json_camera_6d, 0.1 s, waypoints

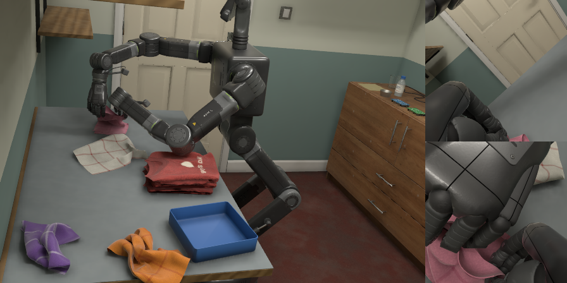R -475 -123 1928, -17 67 73, 4 74 -67, 0, tips 16 42 123, 21 57 126, 4 56 126, -12 50 122, -27 52 109. L -372 -117 1928, -17 64 75, -1 76 -65, 0, tips 15 -40 126, 18 -48 125, 5 -49 127, -12 -47 122, -28 -49 109. Base. Camera 784, 13 -91 -40
{"right": {"position": [-0.475, -0.123, 1.928], "rotation": [0.985, 0.084, 0.150, 0.039, 0.741, -0.670], "gripper": 0.000, "thumb": [0.016, 0.042, 0.123], "index": [0.021, 0.057, 0.126], "middle": [0.004, 0.056, 0.126], "ring": [-0.012, 0.050, 0.122], "little": [-0.027, 0.052, 0.109]}, "left": {"position": [-0.372, -0.117, 1.928], "rotation": [0.986, 0.115, 0.123, -0.008, 0.762, -0.647], "gripper": 0.000, "thumb": [0.015, -0.040, 0.126], "index": [0.018, -0.048, 0.125], "middle": [0.005, -0.049, 0.127], "ring": [-0.012, -0.047, 0.122], "little": [-0.028, -0.049, 0.109]}, "base": [0.000, 0.000, 0.000]}

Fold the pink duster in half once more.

{"right": {"position": [-0.475, -0.108, 1.920], "rotation": [0.985, 0.085, 0.152, 0.029, 0.780, -0.625], "gripper": 0.000, "thumb": [0.018, 0.058, 0.116], "index": [0.020, 0.045, 0.122], "middle": [0.004, 0.051, 0.123], "ring": [-0.012, 0.050, 0.122], "little": [-0.027, 0.052, 0.109]}, "left": {"position": [-0.373, -0.096, 1.918], "rotation": [0.985, 0.117, 0.128, -0.021, 0.811, -0.585], "gripper": 0.000, "thumb": [0.017, -0.067, 0.115], "index": [0.020, -0.036, 0.119], "middle": [0.005, -0.041, 0.122], "ring": [-0.012, -0.048, 0.122], "little": [-0.027, -0.049, 0.109]}, "base": [0.000, 0.000, 0.000]}
